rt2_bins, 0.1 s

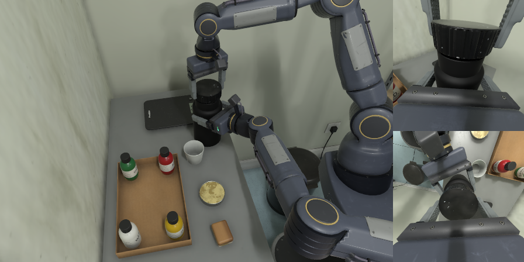R 479 -419 223, 0 0 -100, 96 29 0, 86. L 482 -421 133, 54 -80 -26, -83 -56 0, 95. Camera 616 251 771, -10 -67 -73, -98 17 -3

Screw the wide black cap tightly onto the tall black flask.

0 128 128 127 128 128 128 79 128 128 128 128 128 128 57
